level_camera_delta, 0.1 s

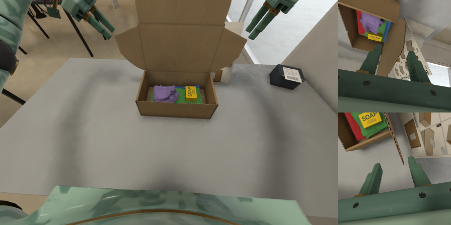R 293 172 461, -26 96 6, 20 -1 98, 50. L -226 182 491, 57 82 4, -7 0 100, 49. Base. Head 3 56. Camera 475, 0 83 56, 100 0 0

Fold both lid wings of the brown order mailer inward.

R499506501 L503505501500500500500 B500500500
